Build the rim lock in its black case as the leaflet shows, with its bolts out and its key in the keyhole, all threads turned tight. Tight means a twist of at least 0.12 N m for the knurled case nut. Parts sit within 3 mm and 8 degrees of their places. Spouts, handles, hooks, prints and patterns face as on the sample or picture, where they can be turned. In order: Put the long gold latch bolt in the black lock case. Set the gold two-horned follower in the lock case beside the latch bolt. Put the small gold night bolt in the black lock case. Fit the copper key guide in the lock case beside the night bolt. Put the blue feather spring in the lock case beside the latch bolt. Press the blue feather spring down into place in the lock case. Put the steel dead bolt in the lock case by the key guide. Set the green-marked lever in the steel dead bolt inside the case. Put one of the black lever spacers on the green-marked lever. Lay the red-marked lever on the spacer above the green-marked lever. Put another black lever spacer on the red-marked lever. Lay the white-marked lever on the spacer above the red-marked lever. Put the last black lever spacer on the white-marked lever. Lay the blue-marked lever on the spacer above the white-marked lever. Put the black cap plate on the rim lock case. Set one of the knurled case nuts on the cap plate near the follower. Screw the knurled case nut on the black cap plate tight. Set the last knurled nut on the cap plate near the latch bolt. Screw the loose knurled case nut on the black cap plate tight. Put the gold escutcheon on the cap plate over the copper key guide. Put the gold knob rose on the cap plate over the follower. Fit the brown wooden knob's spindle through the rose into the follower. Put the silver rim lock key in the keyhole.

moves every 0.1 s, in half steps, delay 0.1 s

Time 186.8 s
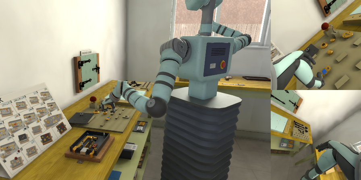C515 R628512653500600499441500581080t513490603i518589604m503590605e701496600 L463606512503599513597500478017t514481591i514440591m505464562e525568438

hold
hold
hold
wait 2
L498498500
hold
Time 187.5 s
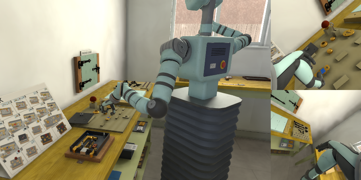C515 R628512653500600499441500581080t513490603i518589604m503590605e701496600 L463608512503599513598500479017t514481591i514440591m505464562e526569439

L498498498
hold
hold
hold
Le516514513
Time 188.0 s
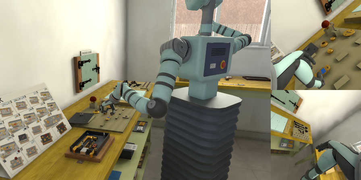C515 R628512652500600499441500581080t513490603i518589604m503590605e701496600 L463608512503599513598500479017t514481591i514440591m505464562e526569439

Le542536538
Le559550559
Le561550571
Le558544579
Le553536584
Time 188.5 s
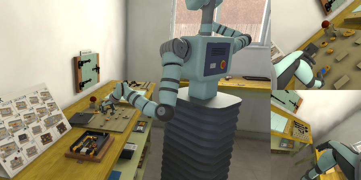C515 R628512652500600499441500581080t513490603i518589604m503590605e701496600 L463608512503599514598500479017t514481591i514440591m505464562e537578450

Le546530589
Le534520573
hold
hold
hold
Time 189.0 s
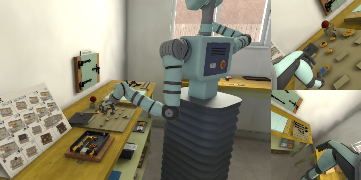C515 R628512653500600499441500581080t513490603i518589604m503590605e701496600 L463608512503599513598500479017t514481591i514440591m505464562e547585469

L498514498e500498486
L499528496502498502500e497494467
L499530496e494490461
L500526498500500500500e490490466
L500514498e491492478
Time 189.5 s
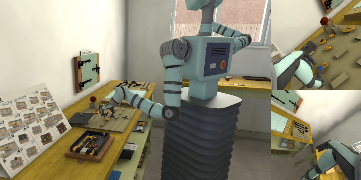C515 R628512653500600499441500581080t513490603i518589604m503590605e701496600 L463614512502599514598501480017t514481591i514440591m505464562e547583463

L500504500
hold
hold
Lt500497500i500503500
L498498498t500495500i500505500
hold
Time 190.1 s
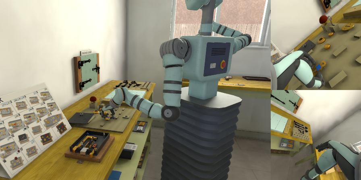C515 R628512653500600499441500581080t513490603i518589604m503590605e701496600 L463615512502599514598500480017t514481591i514440591m505464562e546582461

Li500505500
Lt500498500i500505500
Li501505500
Lt500500499i500501500
Li500502499m500500499
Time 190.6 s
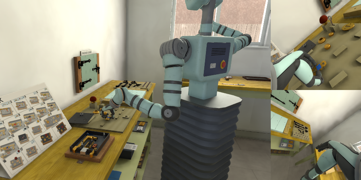C515 R628512653500600499441500581080t513490603i518589604m503590605e701496600 L463615512502599514598500480009t514477591i515447592m505464562e545582461

Lt500498498i500503498m500500497
hold
Lt501496499i501504499m500500497
Lm500500497
hold
Lm500500497
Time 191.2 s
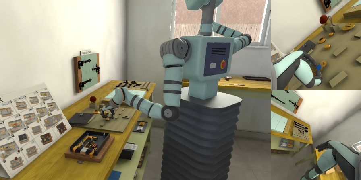C515 R628512653500600499441500581080t513490603i518589604m503590605e701496600 L463615512502599514598500480007t514476590i515448591m505464558e545582461

L498492500e495498493
L499482496e489494482
L497468483t500496499i500505498m500499498e483488467
L496460465e486486461
L492460438
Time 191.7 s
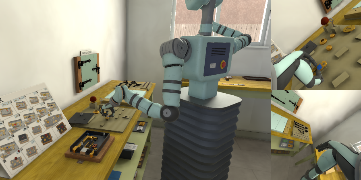C515 R628512653500600499441500581080t513490603i518589604m503590605e701496600 L463612511502599514598500480007t515476591i515448592m505464556e543581457

L490464415
L488470405
L486478400498500500500
L486484400
L486488400
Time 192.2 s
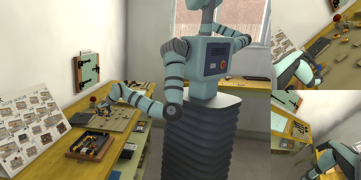C515 R628512652500600499441500581080t513490603i518589604m503590605e701496600 L460603488503599513598500480008t515476591i515449592m505463554e544573440

L486492400498502500500
L486494400
L488498401e514466466
L489500399498500502500e514480480
L487502398e507482485
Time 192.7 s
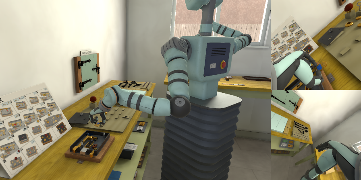C515 R628512652500600499441500581080t513490603i518589604m503590605e701496600 L456601460503599512598500478008t515476591i515449592m505463554e547562426

L486506402e499480482
L489510411e494482485
L490516425
L494520452
L496520477
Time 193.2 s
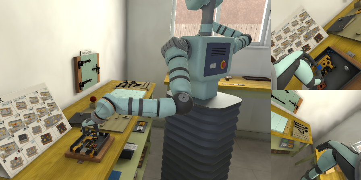C515 R628512652500600499441500581080t513490603i518589604m503590605e701496600 L453604435502599512598500478008t515476591i515449592m505463554e547557422

L499512492
L500502500
hold
hold
hold
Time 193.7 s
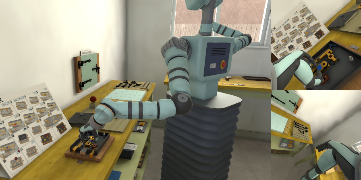C515 R628512652500600499441500581080t513490603i518589604m503590605e701496600 L453607431502599511598500478008t515476591i515449592m505463554e546558423

hold
L498498502500502500500
L496500501500506500500
L496504499
L498508500
hold
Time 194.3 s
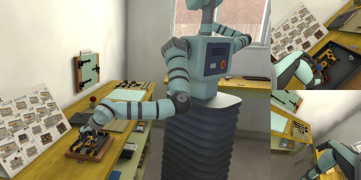C515 R628512652500600500441500581080t513490603i518589604m503590605e701496600 L452608431502599511597500476008t515476591i515449592m505463554e545558423

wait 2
Lt500498499i500502499
Lt500499500i500501500
Lt500501500i500499500
Lt500502500i500498500
Lt500503500i500497500
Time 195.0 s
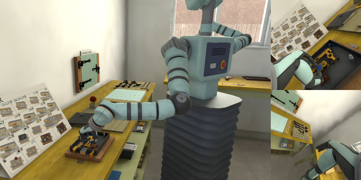C515 R628512652500600499441500581080t513490603i518589604m503590605e701496600 L452609431502599511597500476008t514476591i515449592m505463554e545558423

Lt499504500i499495500m500500501
Lt499504500i499493500m500501504
Lt499502500i499495500m500501506
Lm500501506
Lm500500504
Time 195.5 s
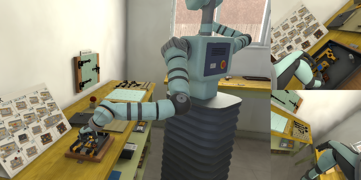C515 R628512652500600500441500581080t513490603i518589604m503590605e701496600 L452609431502599511597500476016t514481591i514442592m505464557e545558423

Lm500500503
hold
hold
L497486508t501502500i500498500
L493472519500504500500
L484470544500512500500
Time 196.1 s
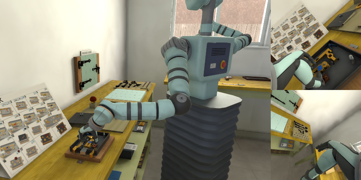C515 R628512652500600500441500581080t513490603i518589604m503590605e701496600 L452608432502599511597500476016t513481591i514441592m505464562e545558423

L474474571498520500500
L467478588498528502500e454504508
L463482597498534502500e445508515
L465488602498540502500e438506518
L465490600497544504500t500500499e433504523
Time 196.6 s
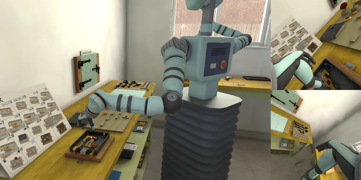C515 R628512652500600500441500581080t513490603i518589604m503590605e701496600 L445601451504600509590501456019t514483591i514439592m505464562e535557424

L465492600497546504500
L465494600499546504500
L465496600499548504500
L465496600499548506500
L465498600499546506500e429506563
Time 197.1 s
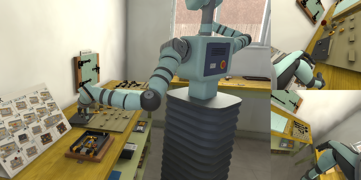C515 R628512652500600500441500581080t513490603i518589604m503590605e701496600 L436600479503600505562502422019t514483590i514439592m505464562e515557433

L465500598499544504500e429506573
L465502598501540504500
L465504598501536504500
L471510590499530504500
L475514577499524504500
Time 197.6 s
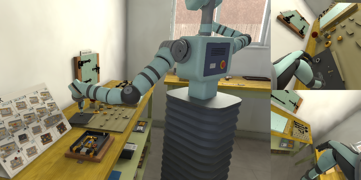C515 R628512652500600499441500581080t513490603i518589604m503590605e701496600 L426602506501600504526503403019t514483590i514439592m505464562e495558453

L483516550502514502500
L492518525
L499510508
L502500498500500502500
hold
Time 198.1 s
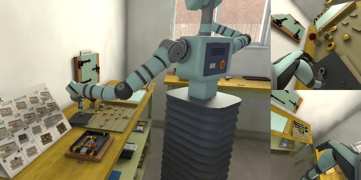C515 R628512653500600499441501581080t513490603i518589604m503590605e701496600 L422607519500600504514504401019t514483590i514439592m505464562e489558467

hold
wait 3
L502496498
hold
hold
L500512498
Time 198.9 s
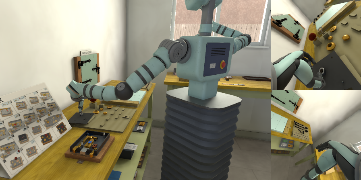C515 R628512653500600499441501581080t513490603i518589604m503590605e701496600 L422606519499600503514504401019t514483590i514439592m505464562e489558466

L500526498
L502528500
L502524500
L500514498
hold
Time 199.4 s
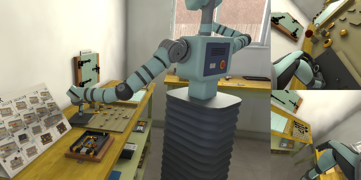C515 R628512653500600499441501581080t513490603i518589604m503590605e701496600 L422613519500600504514504401019t514483590i514439592m505464562e490559469

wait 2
Lt500495501i500505500
hold
Lt500496500i501505500
Lt500497500i501505500
Li501505500
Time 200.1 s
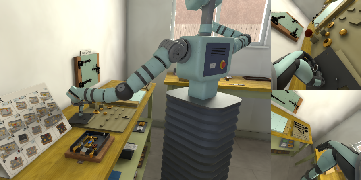C515 R628512653500600499441501581080t513490603i518589604m503590605e701496600 L422613518499600503514504401012t514479591i514444592m505464562e490559469

Lt500498500i500505500
Li500505500
Lt500500499i500502499
Lt500496498i501505497m500500498
Lt501493496i502508495m500500497
Lt501492496
Lt501491497i502510496m500500497
Lm500500497
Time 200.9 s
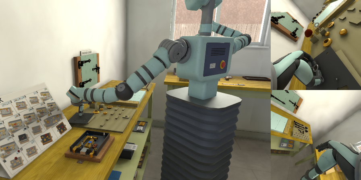C515 R628512653500600499441501581080t513490603i518589604m503590605e701496600 L422614519500600503514503401007t515476590i515449592m505464560e490559469

Li501510495
Lm500500497
L502494498
L502484498
L503468496t501491496m500500498
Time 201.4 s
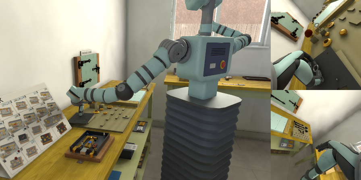C515 R628512653500600499441500581080t513490603i518589604m503590605e701496600 L422613518499600503514503401007t514476591i515449592m505464556e490559469

L508448489
L523436471500502500500
L541434448498504500500t500490495m500499499
L553438428496504499500
L557448416496504497500e543486416
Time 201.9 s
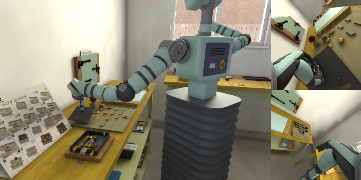C515 R627512653500600499441501581080t513490603i518589604m503590605e701496600 L426601512499600503513503401008t515476592i515449592m505463554e493557457

L557462412496504497500e547486423
L554472408496506499500
L552478405496506499500
L549482403494506497500
L545486400494506497500
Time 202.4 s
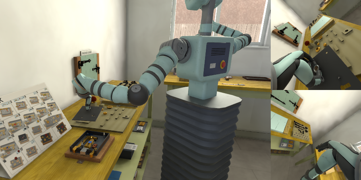C515 R628512652500600499441500581080t513490603i518589604m503590605e701496600 L441592488499600500509500400008t515476592i515449592m505463553e506553435

L541492399496506499500
L536500396494506499500
L532506396e541488470
L523516400496504499500
L515530411496504499500
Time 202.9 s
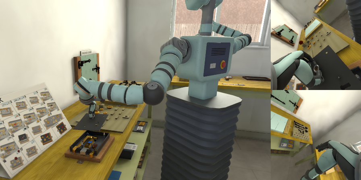C515 R628512652500600499441500581080t513490603i518589604m503590605e701496600 L451592460500600496504496400008t515476592i515449592m505463553e520548422

L507534436
L501532468496500499500
L500522488
L500506498
hold
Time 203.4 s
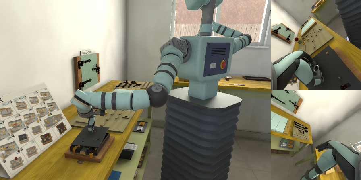C515 R628512652500600500441500581080t513490603i518589604m503590605e701496600 L453601445500600495502495400008t515476592i515449592m505463553e522550422

hold
hold
hold
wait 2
Lt499490494i502509496m500499499
hold
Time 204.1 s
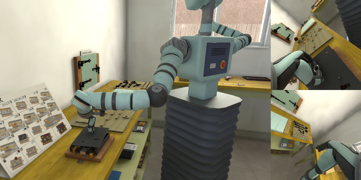C515 R628512652500600500441500581080t513490603i518589604m503590605e701496600 L453602445500600494502494400008t515476592i515449592m505463553e522550422

L502494502
hold
L500496502498502502500
L500500502495504507500
L502504502492504513500
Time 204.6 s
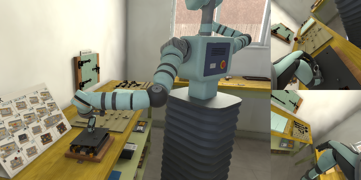C515 R628512652500600500441500581080t513490603i518589604m503590605e701496600 L453602445499600494501494400008t514476591i516449592m505462552e522550423

L504506503494502511500
L504508501
L502510500
L500510502
hold
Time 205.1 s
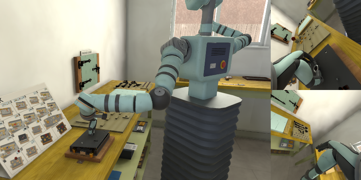C515 R628512652500600500441500581080t513490603i518589604m503590605e701496600 L453605446492599491500491400008t514476591i516449592m505462552e525553424

hold
hold
hold
L502496500500500500500t500495498i500505498
Lt500501500i500501500
Li500499500
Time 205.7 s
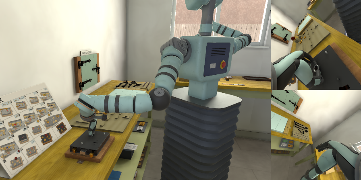C515 R628512652500600500441500581080t513490603i518589604m503590605e701496600 L453606445493599491500491400008t514476591i516449593m505462552e525553424

Lt500502500i501498500
Lt499502499i500497499
Lt500503499i500497499
Lt500505499i499493499m500501504
Lt500503500i499495500m500500505
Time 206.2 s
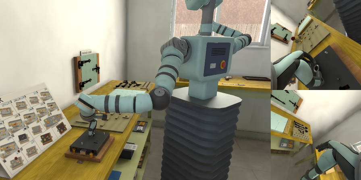C515 R628512652500600500441500581080t513490603i518589604m503590605e701496600 L453606446493599491500491400013t514479591i516446592m505462552e525553424

Lt500501500i499496500m500500505
Lt500499500i499499500m500500505
Lm500501504
Lm500501504
hold
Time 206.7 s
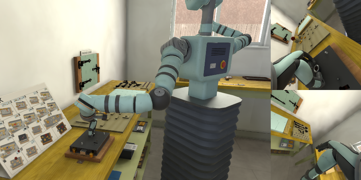C515 R628512652500600499441500581080t513490603i518589604m503590605e701496600 L453606445493599491500491400017t514481590i514441592m505463560e525553424

hold
L499486508t500503500i500497500m500500501
L499476518500498500500
L501474543500492498500t500502500
L503478569502488498500
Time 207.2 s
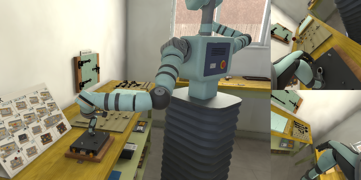C515 R628512652500600500441500581080t513490603i518589604m503590605e701496600 L453603448493599491502491400020t514483590i514438592m505463562e525552423

L501482589504484499500e502520514
L502486598506478499500
L502492600506474499500
L502494600507474497500
L502496600507472497500
